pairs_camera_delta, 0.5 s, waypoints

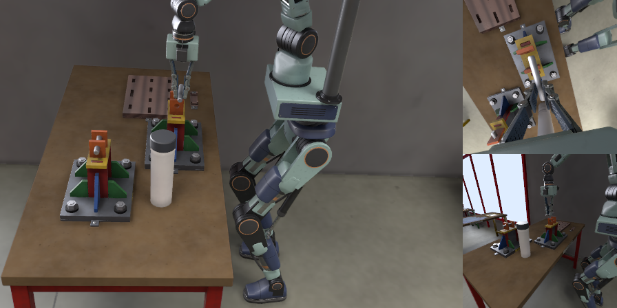R -162 -200 1737, -9 81 57, 100 6 8, 15. Base. Camera 1839, 10 -82 -56

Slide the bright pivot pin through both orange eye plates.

position x=-9 y=+69 z=-13 rotation rx=-0.1 ry=-2.4 rz=-1.8 grip=-7 | base forward=+0 left=+0 turn_left=+0.0
